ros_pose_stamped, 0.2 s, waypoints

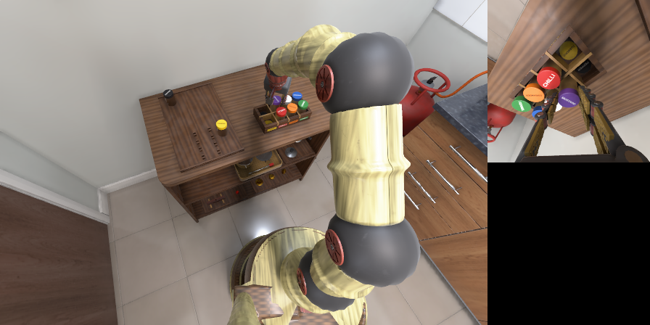R 713 35 858, 36 -13 -92, 36 93 1, 43. Camera 43 191 1535, 47 -1 -88, -2 -100 0
pose: {position: {x: 0.7126, y: 0.0355, z: 0.8577}, orientation: {x: 0.179, y: 0.964, z: -0.032, w: 0.193}}
gripper: {position: 0.0435}

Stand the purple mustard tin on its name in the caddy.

pose: {position: {x: 0.7115, y: 0.0354, z: 0.8519}, orientation: {x: 0.179, y: 0.964, z: -0.032, w: 0.193}}
gripper: {position: 0.0367}
